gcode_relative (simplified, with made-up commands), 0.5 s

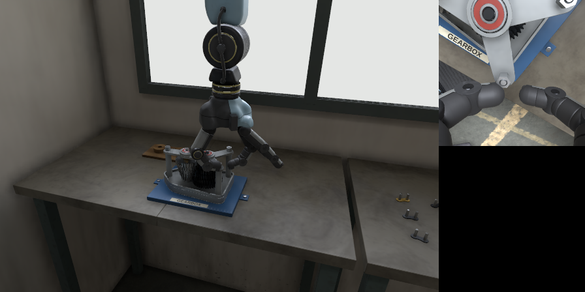R 542 166 115, -1 0 -100, 92 -40 0, 15, tips 0 -20 158, 30 123 159, 0 18 160, -30 124 157. Camera 147 -300 463, 57 70 -43, 78 -63 1

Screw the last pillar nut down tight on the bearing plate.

G91 G1 X-2.3 Y9.8 Z0.8 A0.0 B0.0 C0.0 S15.8
